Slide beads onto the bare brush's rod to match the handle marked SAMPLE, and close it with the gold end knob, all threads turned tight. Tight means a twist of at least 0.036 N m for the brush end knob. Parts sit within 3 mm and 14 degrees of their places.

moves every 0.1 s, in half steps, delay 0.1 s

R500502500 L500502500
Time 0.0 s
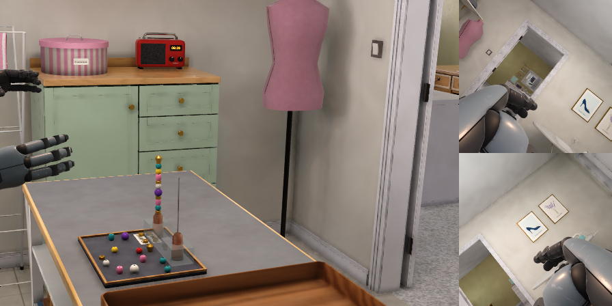C514 R415573539532501595591473470096t517487622i529606624m506607625r482607621e302622483 L362568689584510447446524419096t517513622i529394624m506393625r482393621e225585667

B504500500
B516500500
B531500500
B544500500
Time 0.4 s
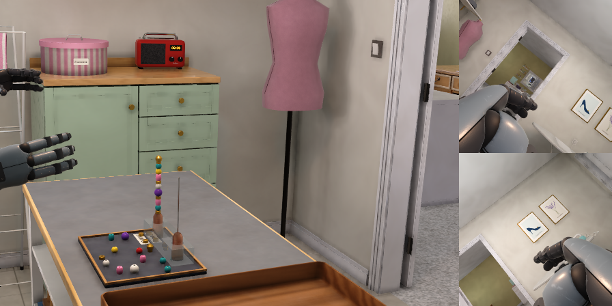C514 R418572540532501595591472470096t517487622i529606624m506607625r482607621e304622485 L364567690584509447446525419096t517513622i529394624m506393625r482393621e228585669

B553500500
B556500500
B555500501
B549500501
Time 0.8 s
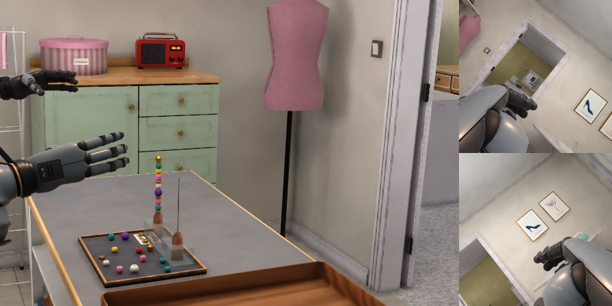C514 R441573551532501595591473470096t517487622i529606624m506607625r482607621e324622494 L387569701584510447446524419096t517513622i529394624m506393625r482393621e248585678

B539500500
B526500500
hold
hold
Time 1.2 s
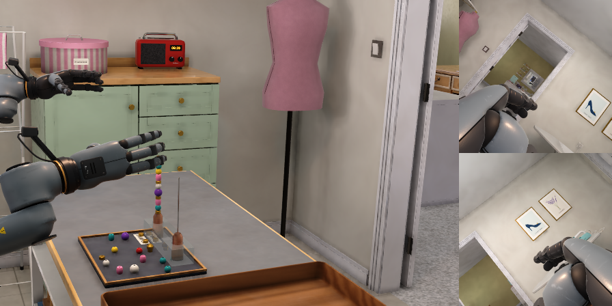C514 R455574557531502595592473470096t517487622i529606624m506607625r482607621e340622501 L402569707584510447446524419096t517513622i529394623m506393625r482393621e263585685

hold
hold
hold
hold
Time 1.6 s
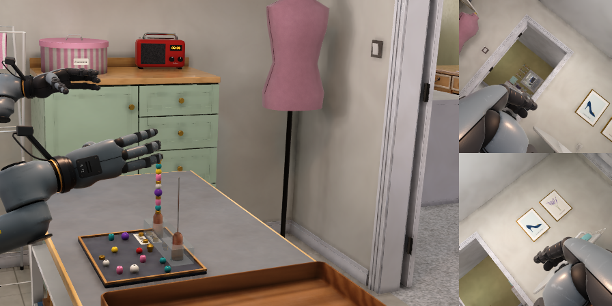C514 R453573556531501595591473470096t517487622i529606624m506607625r482607621e340622501 L399568707584509447446524419096t517513622i529394623m506393625r482393621e264585685

hold
hold
hold
hold
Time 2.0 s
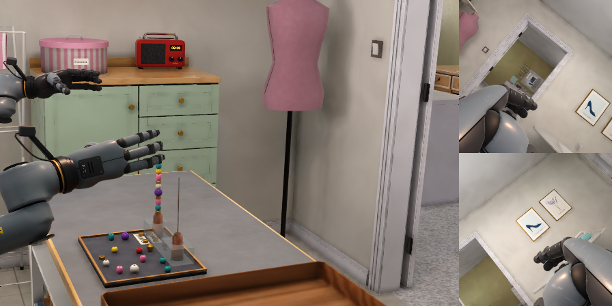C514 R453573557531501595591473470096t517487622i529606624m506607625r482607621e340622501 L400568707584510447446524419096t517513622i529394623m506393625r482393621e264585685

hold
Lm500507500r500502500
Lm500533495r502520501
Lm500556474r504551488
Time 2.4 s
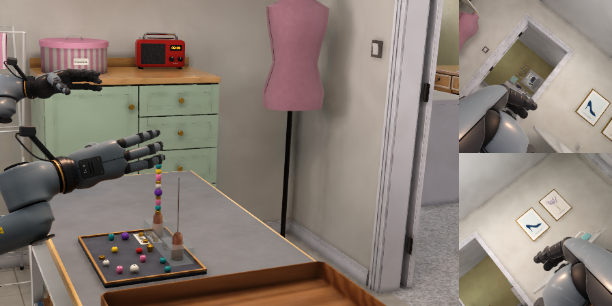C514 R454573557531501595591473470096t517487622i529606624m506607625r482607621e340622501 L400568707584510447446524419096t517513622i529394623m506397625r482394621e264585685

Li500501500m500552458r505563459
Lm500530460r503545449
hold
Lm500503492
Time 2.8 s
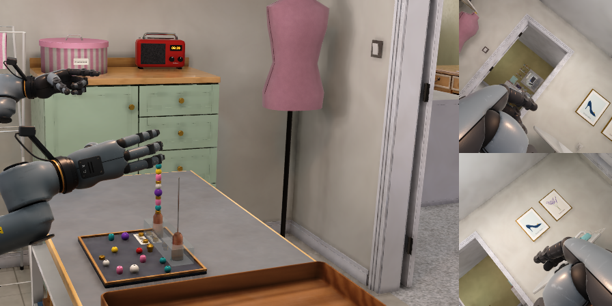C514 R453573557531501595591473470096t517487622i529606624m506607625r482607621e340622501 L400568707584510447446524419071t517513622i529395624m506455583r487460578e264585685

Lm500501494r500501494
Lt500497501i499508502r500499496
L503506495501500502500t500492502i499513502
L508514491501498504500t500489502i499516499
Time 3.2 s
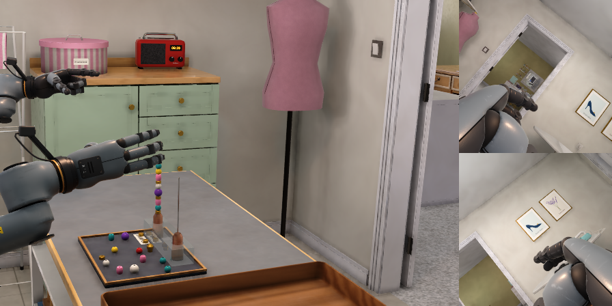C514 R453573557531501595591473470096t517487622i529606624m506607625r482607621e340622501 L400568707584510447446524419068t517512622i529399625m506456575r487460568e264585685

L513522484501498507500t500490501i499511496
L519528475502496512500t500490498i499510490
L525538467504494518500t500490493i499511485
L530544461505492522500t500489488i499510488
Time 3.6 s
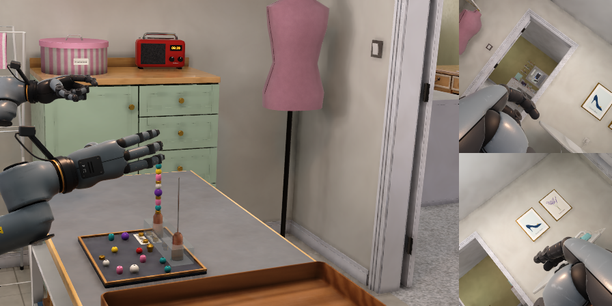C514 R453573557531501595591473470096t517487622i529606624m506607625r482607621e340622501 L403574702585516449447521418045t517498623i527417618m506456575r487460567e265586686

L533546458506492526500t500488485i499510493
L535544457507492528500t500489490i499510499
L533542458507490528500t500489495i499511500
L532540460507490528500t500490498i499505500
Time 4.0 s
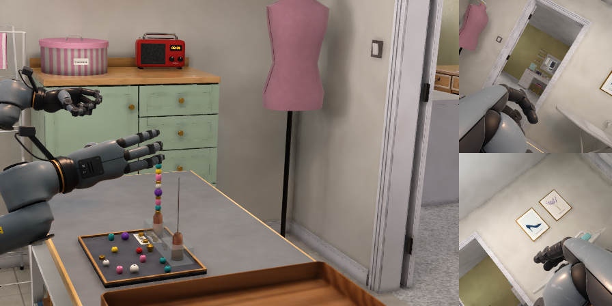C514 R453573557531501595591473470096t517487622i529606624m506607625r482607621e340622501 L411584693583534455448514416024t517483609i526430609m506456575r487460567e269584691

L530540461505490529500t500491500e550454547
L530538461505490529500t501498499i500503498m500500499r500500499e558444551
L529536462505490529500t500503500i500502500m500500501
L529538466505490529500t500499499m500500501
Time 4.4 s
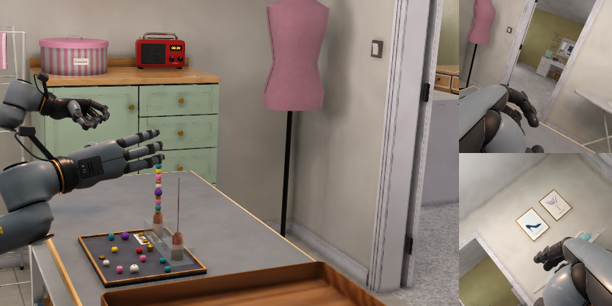C514 R453573557531501595591473470096t517487622i529606624m506607625r482607621e340622501 L417593685576553463453507412013t518475608i526435608m506456574r487459567e280576700

L528538468507490528500t500497500m500500501
L528538468507490528500r500500501
L530538464505490529500i500502499m500500499
L531540462505492529500t500494498i499507497m500500497r500500498
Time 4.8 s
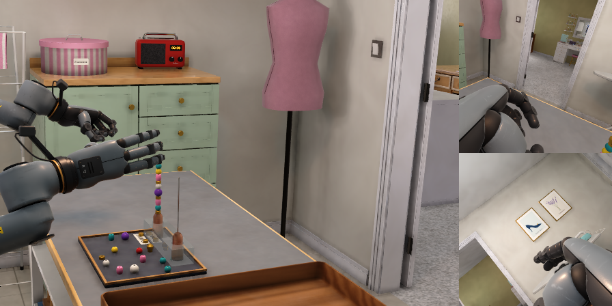C514 R453573557532501595591473470096t517487622i529606624m506607625r482607621e340622501 L423602678566569471459501409011t518473608i526436609m506456575r487460567e298573708

L532544460505492529500t500499500i500501500m500500499r500501500
L533548458505490529500t499499500i500498501m500500501r500501500
L533550461505492529500r500500501
L531550462504492525500
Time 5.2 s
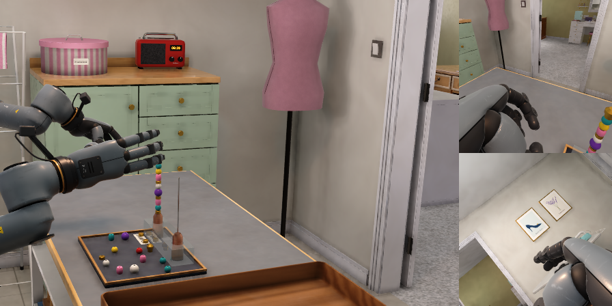C514 R453573557531501595591473470096t517487622i529606624m506607625r482607621e340622501 L430612669551583478465497406008t517471607i525437609m506456574r487460566e320585708

L524546469504494518500
L517538476503496513500
L510528487502496509500
L507518492501498504500
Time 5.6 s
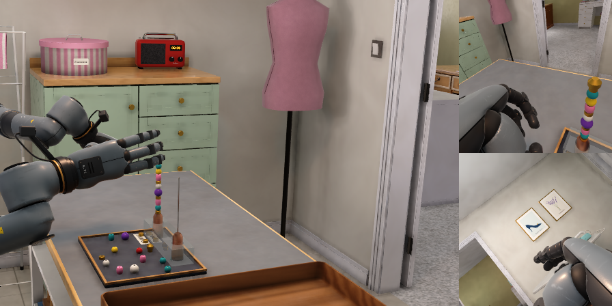C514 R453573557531501595591473470096t517487622i529606624m506607625r482607621e340622501 L435621663540590482470495405009t517471607i525436609m506456575r487460567e336592703

L503510498500500503500
hold
L500502500
hold
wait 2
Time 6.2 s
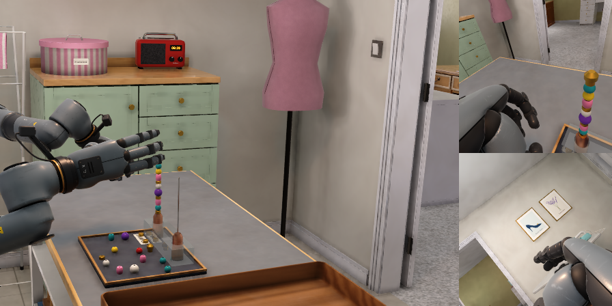C514 R453573557531501595591473470096t517487622i529606623m506607625r482607621e340622501 L436623663539591483470495405009t517471607i525436609m506456575r487460567e338593701

hold
L498502501
hold
L500502500
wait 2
L506510498500496500500
L511522494501492502500
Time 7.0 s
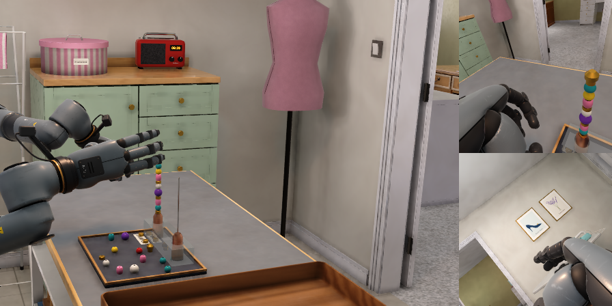C514 R453573557531501595591473470096t517487622i529606624m506607625r482607621e340622501 L435623663539591483470495405009t517471607i525436609m506456575r487460567e338593701

L514538492502486503500e528514480
L517552489501478504500e534522473
L516560488502472506500e541530462
L516566488503466508500e545536451
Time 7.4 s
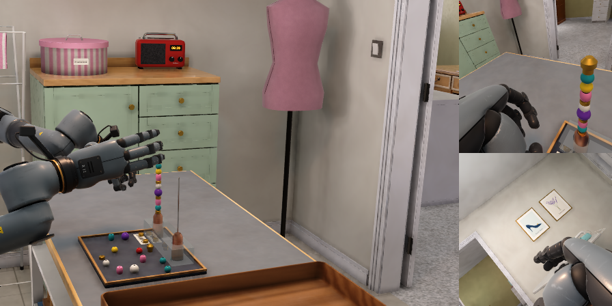C514 R453573557531501595591473470096t517487622i529606623m506607625r482607621e340622501 L438631662539591488481495402009t517471607i525436609m506456575r487460567e343597697

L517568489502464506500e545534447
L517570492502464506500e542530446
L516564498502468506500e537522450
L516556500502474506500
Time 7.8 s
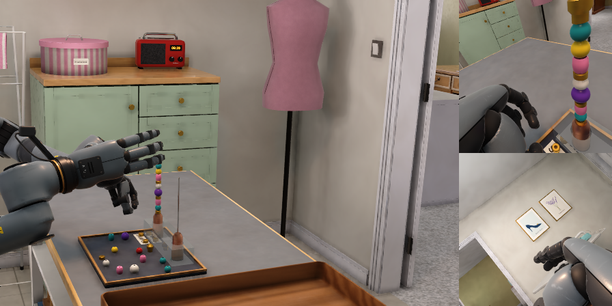C514 R453573557531501595591473470096t517487622i529606624m506607625r482607621e340622501 L442646660535594499507497400009t517471607i525436609m506456575r487460567e353604686

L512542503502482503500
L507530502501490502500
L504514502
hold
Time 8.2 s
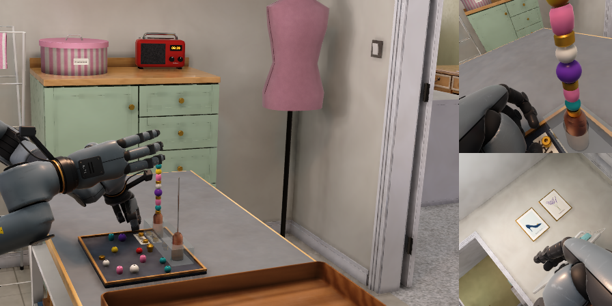C514 R454573557531501595591473470096t517487622i529606624m506607625r482607621e340622501 L445655660532595506522498402009t517471607i525436609m506456575r487460567e358607679

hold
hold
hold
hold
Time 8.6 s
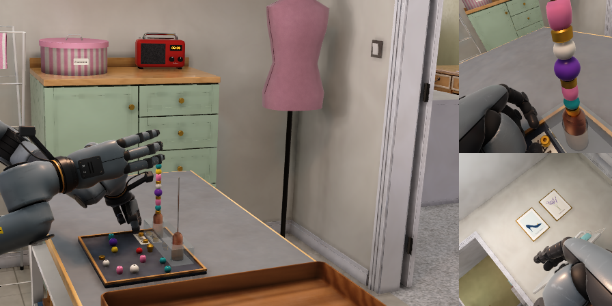C514 R453573557531501595591473470096t517487622i529606624m506607625r482607621e340622501 L445655660532595506522498402009t517471607i525436609m506456575r487460567e358607679

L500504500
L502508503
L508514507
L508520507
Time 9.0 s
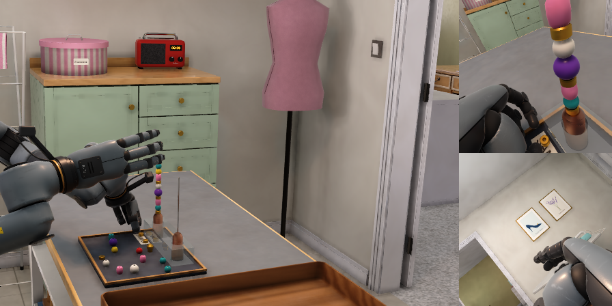C514 R453573557531501595591473470096t517487622i529606624m506607625r482607621e340622501 L445656661532595506522498402009t517471607i525436609m506456575r487460567e358607679

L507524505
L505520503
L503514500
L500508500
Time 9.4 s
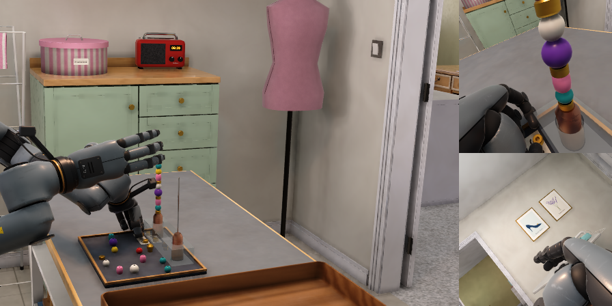C514 R453573557531501595591473470096t517487622i529606624m506607625r482607621e340622501 L447660662532595506522498402009t517471607i525436609m506456575r487460567e358608677

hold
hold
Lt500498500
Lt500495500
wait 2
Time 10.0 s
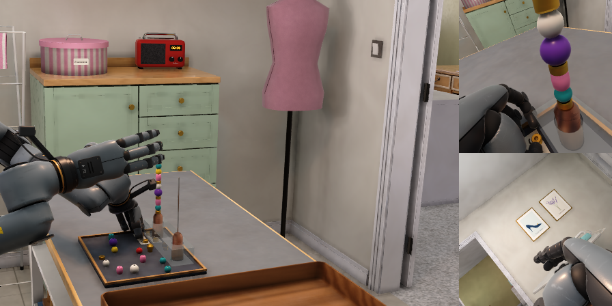C514 R453573557531501595591473470096t517487622i529606624m506607625r482607621e340622501 L447661662532594506522499402007t517470607i526436609m506456575r487460567e358608677

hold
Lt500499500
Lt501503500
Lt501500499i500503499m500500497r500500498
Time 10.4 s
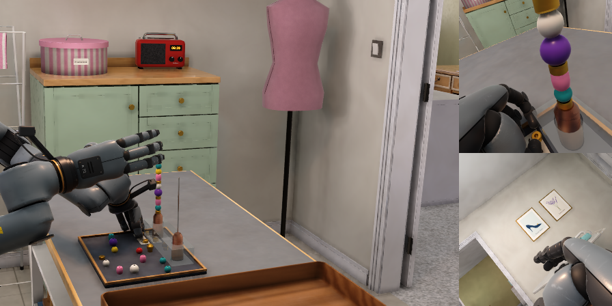C514 R453573557531501595591473470096t517487622i529606624m506607625r482607621e340622501 L447661662532594506522499402004t517466607i526436609m506456575r487460567e358608677

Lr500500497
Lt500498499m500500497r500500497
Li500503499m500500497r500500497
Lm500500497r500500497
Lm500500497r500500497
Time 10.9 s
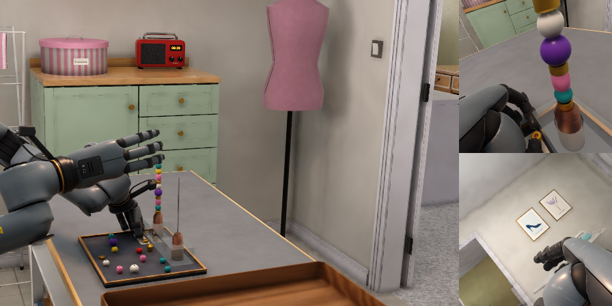C514 R453573557531501595591473470096t517487622i529606624m506607625r482607621e340622501 L447661662532594506522499402003t518466606i525437608m506456572r487460563e358608677

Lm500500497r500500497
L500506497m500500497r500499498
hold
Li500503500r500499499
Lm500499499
